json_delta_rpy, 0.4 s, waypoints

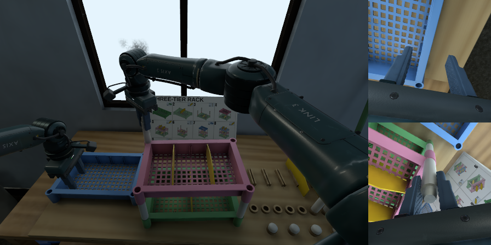R 597 -83 306, 0 0 -100, 93 36 0, 22. L 581 168 160, 1 0 -100, -92 40 -1, 50. Base. Head -22 37. Camera 106 -32 665, 75 -29 -59, -37 -93 0

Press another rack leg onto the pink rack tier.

{"right": {"position": {"x": 1.2, "y": -0.4, "z": -2.0}, "rotation": {"roll": -0.3, "pitch": 0.6, "yaw": 0.0}, "grip": 0.33}, "left": {"position": {"x": 2.9, "y": -0.2, "z": -1.4}, "rotation": {"roll": 0.0, "pitch": 0.2, "yaw": 0.0}}, "base": {"forward": -0.1, "left": -0.1, "turn_left": 0.0}}
